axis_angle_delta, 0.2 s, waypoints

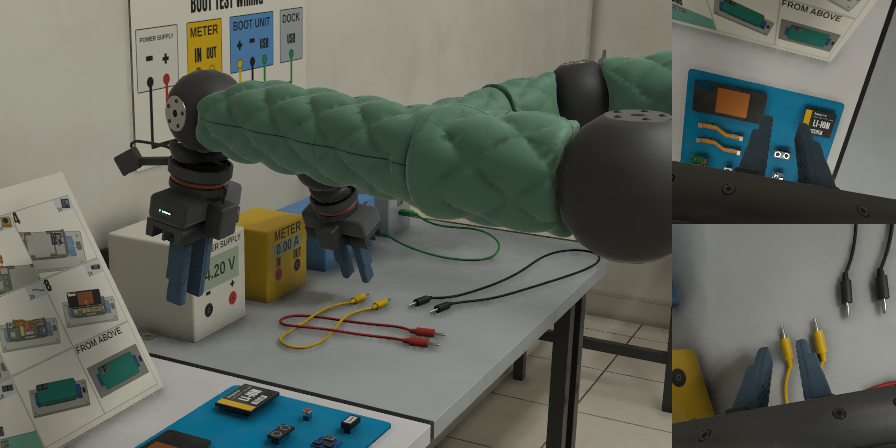R 885 -203 813, -17 -39 -91, -91 41 0, 26. L 992 271 936, 16 -6 -98, -29 -96 1, 24. Base. Camera 587 1404 1349, 19 -94 -27, -98 -20 1

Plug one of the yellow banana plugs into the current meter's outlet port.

right position: 0.0 -0.1 -0.8
left position: 0.0 0.0 0.0; gripper: 2.5
base: 0.0 0.0 0.0
